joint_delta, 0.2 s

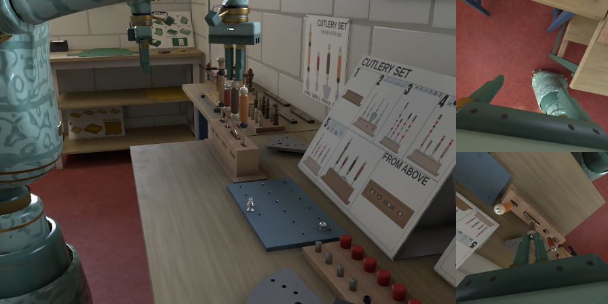R joints 111 17 -101 73 136 -104 32, 569 -89 219, 0 1 -100, -82 57 0, 11. L joints 135 69 -127 127 -111 97 -157, 387 317 190, 0 0 -100, 0 -100 0, 110. Torso joints 298. Base. Camera 295 -1134 402, 22 92 -33, 97 -24 -1

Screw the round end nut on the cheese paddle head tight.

R529492448498525541726489 L500500500499500500500500 B500500500
